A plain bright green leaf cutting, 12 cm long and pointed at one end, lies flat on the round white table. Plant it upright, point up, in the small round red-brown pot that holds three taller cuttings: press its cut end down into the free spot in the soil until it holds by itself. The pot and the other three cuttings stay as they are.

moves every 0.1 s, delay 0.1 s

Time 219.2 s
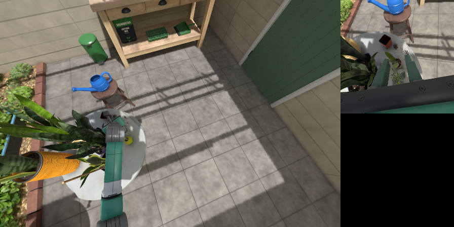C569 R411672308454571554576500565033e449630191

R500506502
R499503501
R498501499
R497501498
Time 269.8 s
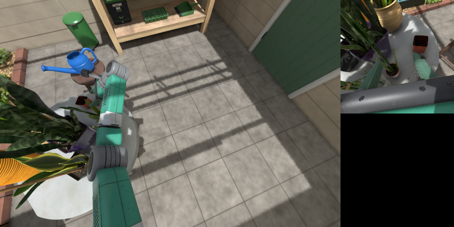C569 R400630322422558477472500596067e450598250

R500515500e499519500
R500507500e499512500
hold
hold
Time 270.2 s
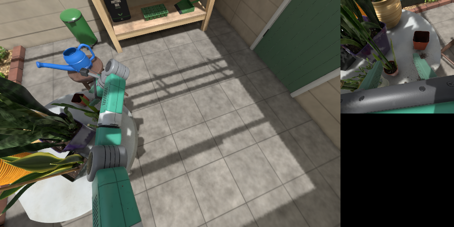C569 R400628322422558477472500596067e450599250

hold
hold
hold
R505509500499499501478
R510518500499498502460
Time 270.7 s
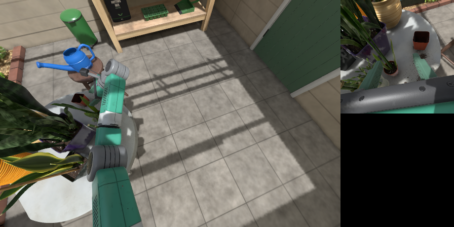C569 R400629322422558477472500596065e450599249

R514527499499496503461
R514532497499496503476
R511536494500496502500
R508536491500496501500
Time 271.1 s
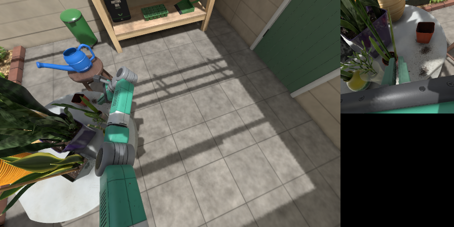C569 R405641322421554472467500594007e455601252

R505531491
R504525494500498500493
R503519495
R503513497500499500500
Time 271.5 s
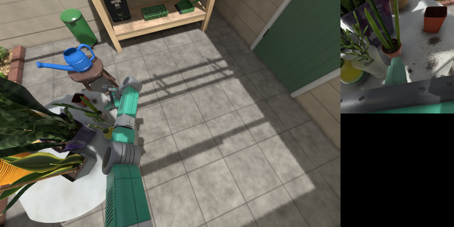C569 R407653318422553468463500593000e459604252

R501506498
hold
hold
R500500500
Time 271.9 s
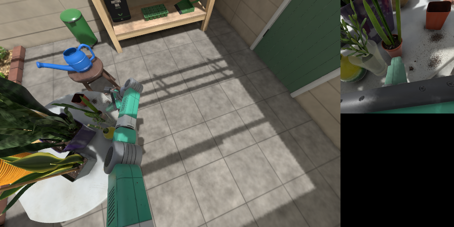C569 R408655318422553468462500593000e460605252

R500501500
R499504498
R497507497
R496510495e502506498
R495512495
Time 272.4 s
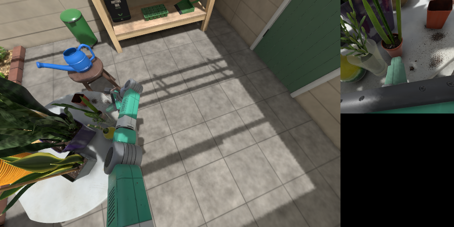C569 R407657317422553468462500593000e460605252

R495514494
R495513494
R495511495
R495508496
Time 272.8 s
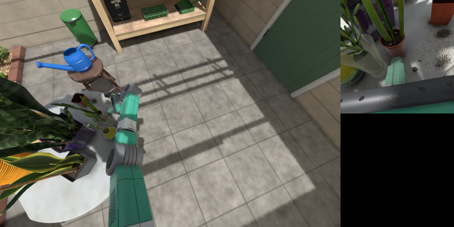C569 R405662314422553468462500593000e461607251

R496506497
R497503498
R497501498
hold
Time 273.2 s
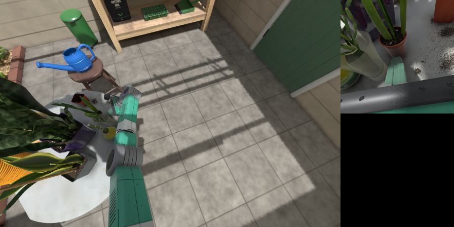C569 R403665313422553468462500593000e461608250

R498500500
R498500500
R498500500
R499500501
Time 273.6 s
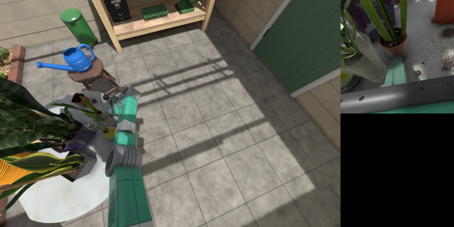C569 R402665313422553468462500593000e460608250

R499500502
R499500502
R498500502
hold
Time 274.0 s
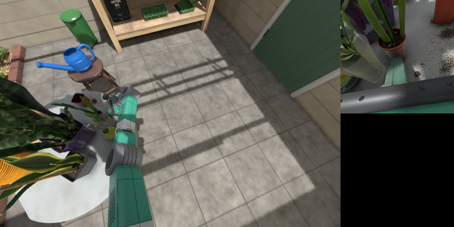C569 R402665313422553468462500593000e460607251

R499500501
R499500501
R498500501
hold
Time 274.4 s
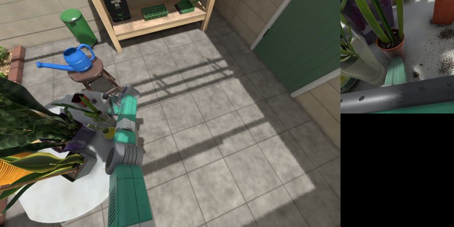C569 R401665314422553468462500593000e461606252

R499500501
hold
hold
hold
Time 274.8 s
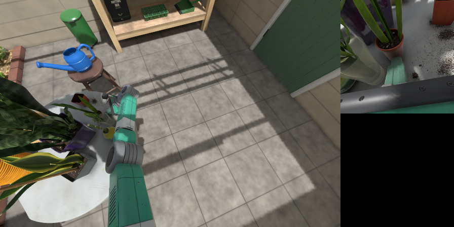C569 R401665314422553468462500593000e461605252

hold
R503499501
R505497501
R505494500
R505492498
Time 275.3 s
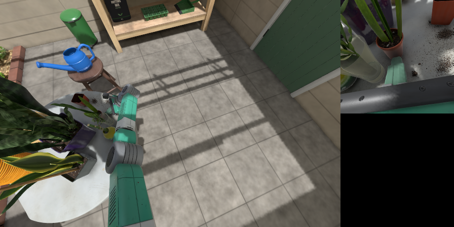C569 R402664315422553468462500593000e461606252

R504491497
R503491497
R501492497
R500494497
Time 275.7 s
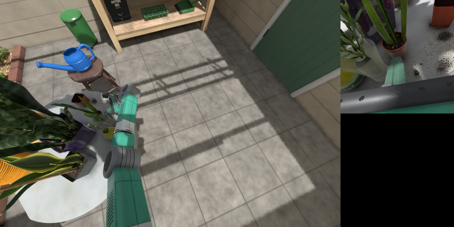C569 R403660313422554468462500593000e459608249

R500496497
R499497498
hold
R498499500
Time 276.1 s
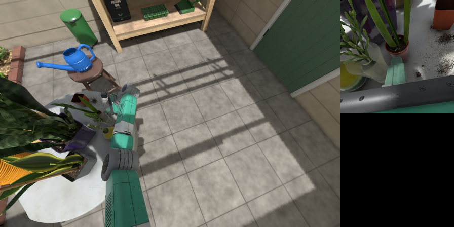C569 R403658313422554468462500593000e457609247

hold
R499500499
R498500499
R498500500
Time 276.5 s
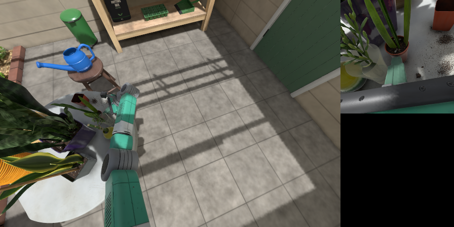C569 R403658312422553468462500593000e457608247

R498500501
R499500502
hold
R500500502
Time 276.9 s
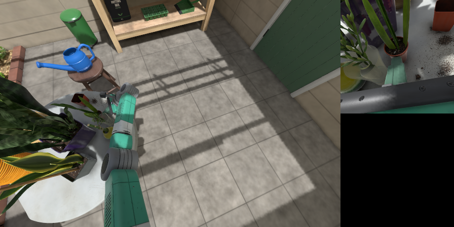C569 R402658313422553468462500593000e457608247

R499500502
R499500502
R499500502
R499500502
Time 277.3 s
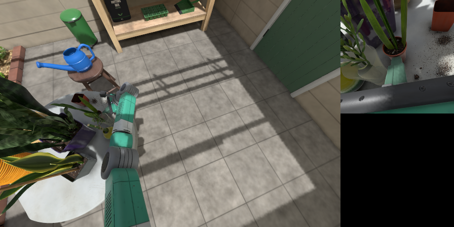C569 R402658313422553468462500593000e457607248

hold
R499500502
R500500501
hold
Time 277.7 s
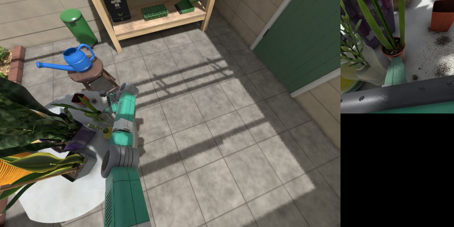C569 R401658314422553468462500593000e458606249

hold
hold
R501500499
R502500498
R502500497
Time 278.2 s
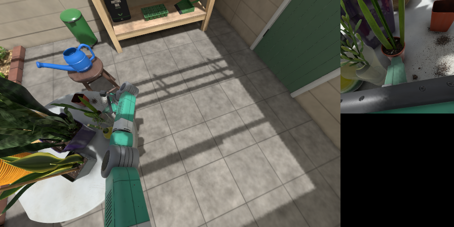C569 R402658314422553468462500593000e458606249

R501500497
R501500497
R501500497e502505497
R500500498
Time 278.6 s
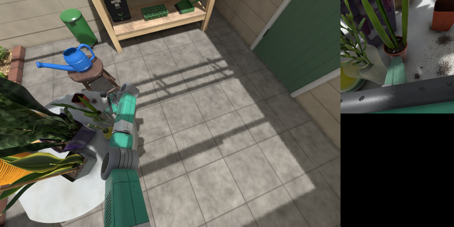C569 R402658313422553468462500593000e457608248

R499500499
R498500500
R498500500
R499500501
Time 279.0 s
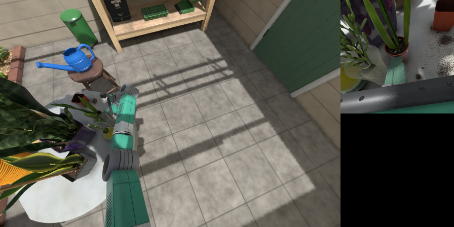C569 R402658312422553468462500593000e457609247

R499500502
R499500502
R499500502
R499500501
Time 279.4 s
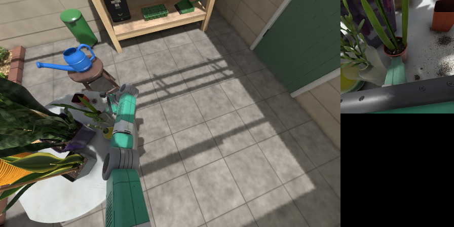C569 R402658313422553468462500593000e458608248

R499500502
R499500502
R499500503
R499500502
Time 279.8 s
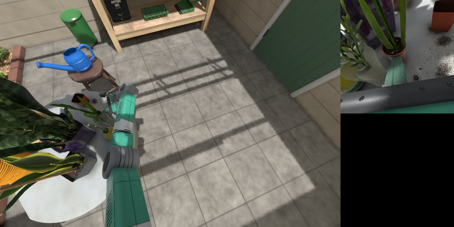C569 R401659314422553468462500593000e458607249

R499500502
R499500501
hold
hold
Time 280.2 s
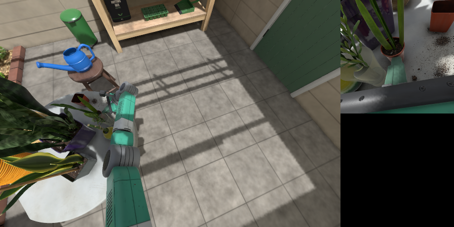C569 R401659315422553468462500593000e458606250

hold
R502499502
R504496505
R503492507500501500500
R500489508500502500500
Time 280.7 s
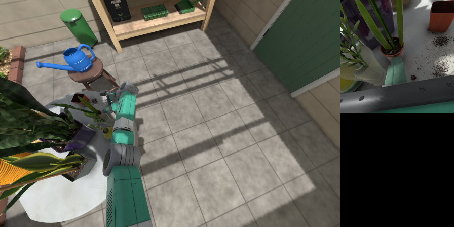C569 R401658315422553468462500593000e459605251

R497488506500502500500
R496488506500502500500
R494491503
R493494501
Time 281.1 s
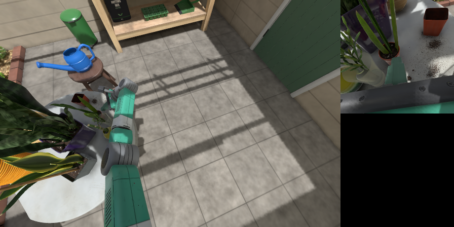C569 R401653318421553470465500594000e458604252

R494497499
R496498499
R498499500
hold
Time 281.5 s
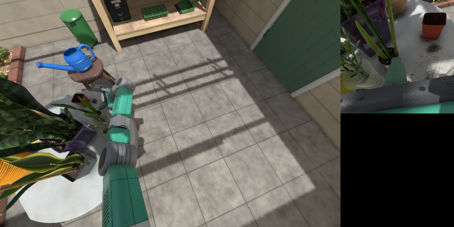C569 R398651318421553471465500594000e457603251

hold
hold
hold
R498500500
R496500499
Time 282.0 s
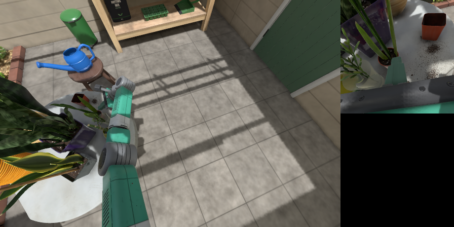C569 R398651318421553471465500594000e457603252

R494501499
R495501499
R497500500
R498500500
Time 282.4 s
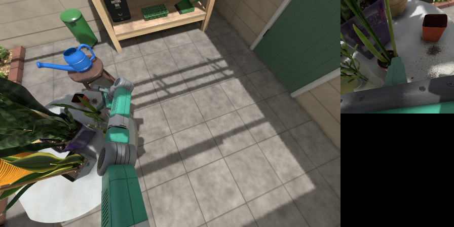C569 R396652318421553470465500594000e456602252

R497500500
R497500500
R498500500
R499500500
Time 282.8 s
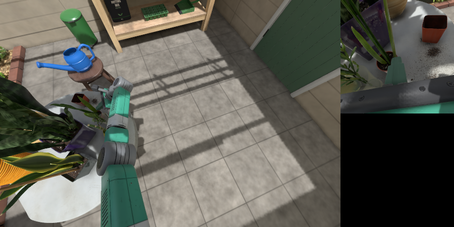C569 R395651318421553471465500594000e456602252

R498500499
hold
R498500500
R498500500
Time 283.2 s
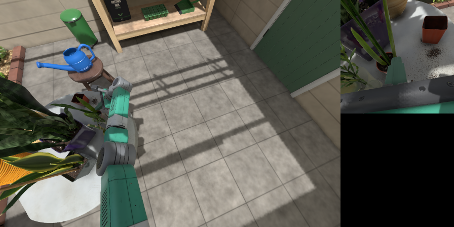C569 R394651318421553471465500594000e456602252

R498500500
hold
hold
hold
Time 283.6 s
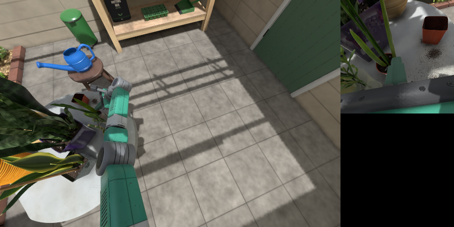C569 R394651318421553471465500594000e456601252

hold
R499500500
hold
R499500499
R499500499
R498500499
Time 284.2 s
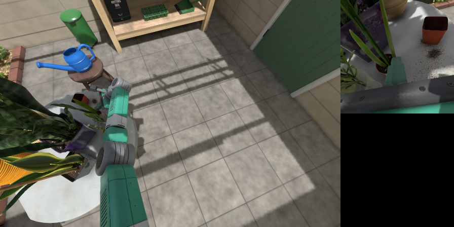C569 R393651318421553471465500594000e455601252

R498500500
R498500500
hold
R499500499
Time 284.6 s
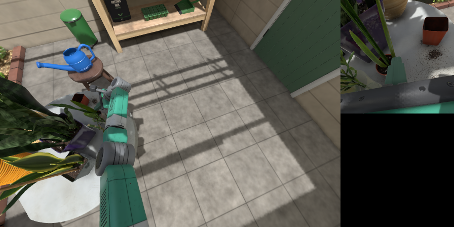C569 R393652318421553471465500594000e455601252

hold
hold
hold
hold
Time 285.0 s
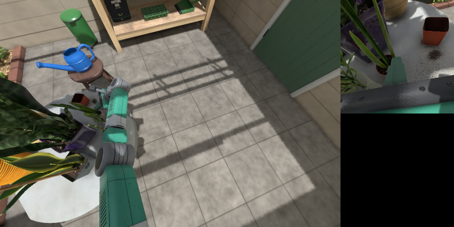C569 R393651317421553471465500594000e455601252

hold
R499500500
hold
R499500500
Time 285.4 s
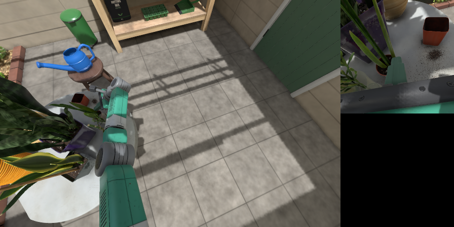C569 R392652317421553471465500594000e455601252

R499500500
R499500499
R499500499
R498500499
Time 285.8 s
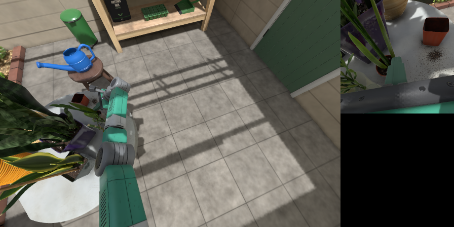C569 R392652317421553471465500594000e455601252

hold
R499500500
hold
hold
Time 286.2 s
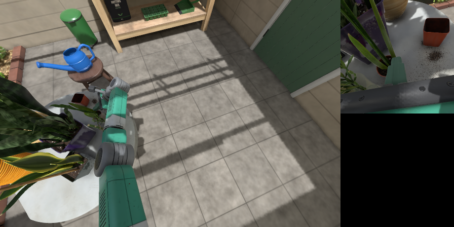C569 R391652317421553471465500594000e455601251

R499500500
hold
hold
hold
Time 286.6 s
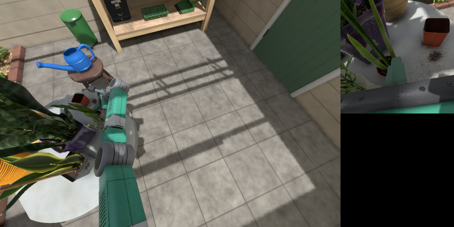C569 R391652317421553471465500594000e455601252

hold
hold
hold
R500500500500499500500
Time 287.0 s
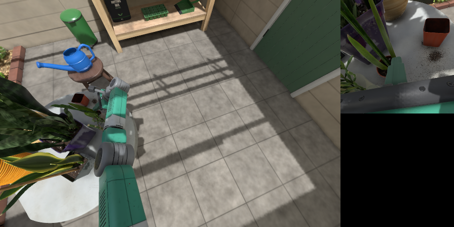C569 R391652317421553471465500594000e455601252

R499500500500498500500
R499500500500498500500
R498500500
hold
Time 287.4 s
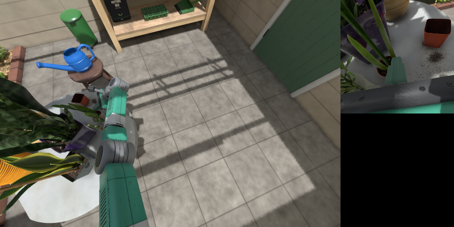C569 R391652317421553469463500593000e455599253

R498500500
hold
R499500500
R498500499
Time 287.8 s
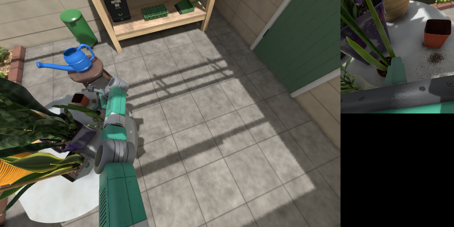C569 R390652317421553469463500593000e456599254

hold
R498500500
hold
R499500500
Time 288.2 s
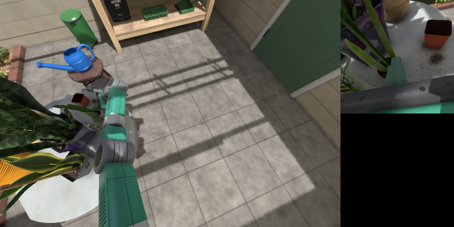C569 R389652317421553469463500593000e455599254

hold
hold
hold
hold
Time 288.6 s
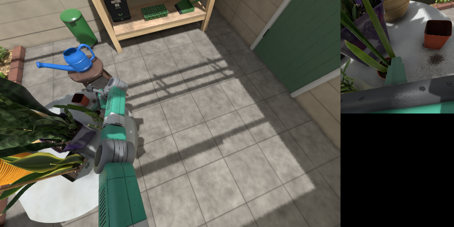C569 R389652317421553469463500593000e455599254

hold
R499500500
R498500500
R498500500
R498500500
R498500499
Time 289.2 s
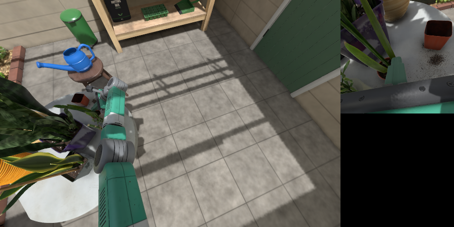C569 R389652317421553469463500593000e455598254

hold
R498500500
R499500500
hold
